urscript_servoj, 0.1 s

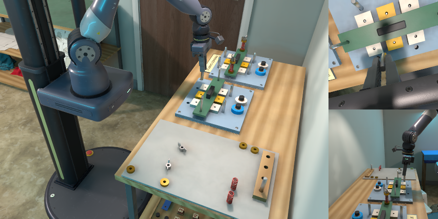R joints -40 37 91 -8 46 46, 432 280 925, 14 -1 -99, -2 -100 1, 11. Torso joints 516. Base. Camera 697 -754 1531, -31 72 -62, 92 40 1
servoj([-0.6919, 0.6485, 1.5942, -0.1402, 0.7975, 0.8051])
rq_move(230)
set_torso([0.516])
set_base([0.000, 0.000, 0.0000])

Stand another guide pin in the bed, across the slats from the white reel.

servoj([-0.7533, 0.7003, 1.6062, -0.1525, 0.7401, 0.8805])
rq_move(255)
set_base([0.000, 0.000, -0.0001])
